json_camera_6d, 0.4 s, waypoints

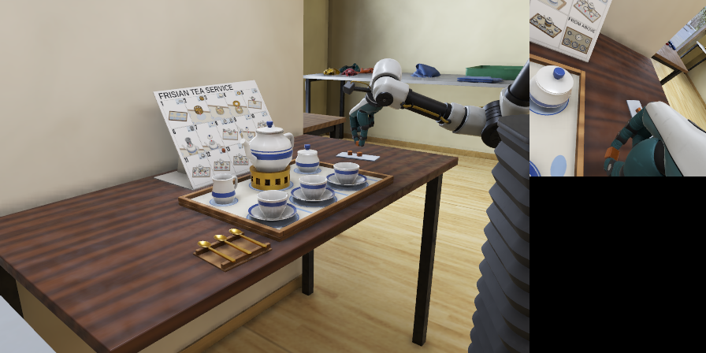R 281 -107 1306, 3 95 30, -30 -28 91, 4, tips 15 33 124, 16 59 125, 6 45 62, -10 42 56, -22 42 51. Base. Camera 396, -2 -95 -30
{"arm": {"position": [0.281, -0.107, 1.306], "rotation": [-0.953, 0.115, -0.281, -0.303, -0.279, 0.911], "gripper": 0.004, "thumb": [0.015, 0.033, 0.124], "index": [0.016, 0.059, 0.125], "middle": [0.006, 0.045, 0.062], "ring": [-0.010, 0.042, 0.056], "little": [-0.022, 0.042, 0.051]}, "base": [0.000, 0.000, 0.000]}

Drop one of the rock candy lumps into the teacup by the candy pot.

{"arm": {"position": [0.240, -0.079, 1.223], "rotation": [-0.772, 0.208, -0.601, -0.635, -0.215, 0.742], "gripper": 0.000, "thumb": [0.016, 0.043, 0.121], "index": [0.017, 0.051, 0.123], "middle": [0.006, 0.045, 0.062], "ring": [-0.011, 0.042, 0.057], "little": [-0.021, 0.042, 0.051]}, "base": [0.000, 0.000, 0.000]}
